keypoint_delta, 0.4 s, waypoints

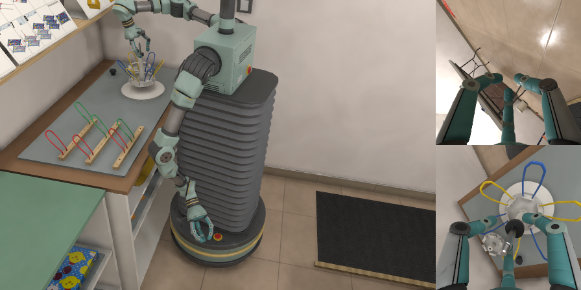R -361 779 1831, 33 94 9, -89 34 -32, 51, tips 0 -31 147, 33 17 148, -28 17 148. L 8 1314 1051, 36 57 -74, -19 82 54, 24, tips 0 20 147, 17 -10 147, -17 -10 147. Base. Camera 1781, 3 60 80, 100 -5 0

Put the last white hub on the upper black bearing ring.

R496489500504499501496502498t500497500i498501499m497501499 L500500500501496497499504502t500499499i500500500m500500500 B500500500
